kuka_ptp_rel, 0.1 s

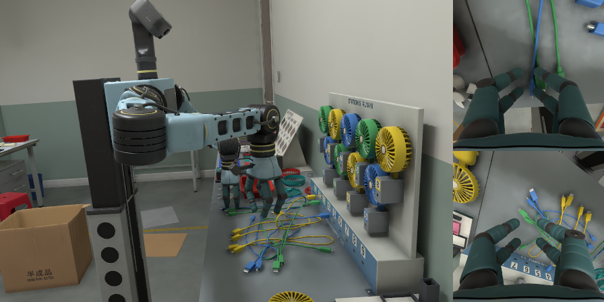R joints 63 81 -68 127 84 -89 -73, 372 -307 963, 0 0 -100, -48 88 0, 25, tips 19 -21 131, 19 21 131, -19 21 131, -19 -21 131. L joints 34 40 -73 128 43 -96 163, 287 95 825, 1 0 -100, -9 -100 0, 15, tips 18 15 131, 19 -16 131, -19 -16 131, -19 15 130. Torso joints 729. Base. Camera 302 -1109 1288, -2 98 -22, 100 0 -7

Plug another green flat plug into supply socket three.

R: PTP_REL {A1 -0.08, A2 -0.08, A3 -0.07, A4 -0.11, A5 -0.10, A6 0.09, A7 -0.03}
R: GRIP(25.6)
L: PTP_REL {A1 -0.15, A2 1.11, A3 0.30, A4 0.25, A5 0.25, A6 0.59, A7 -0.59}
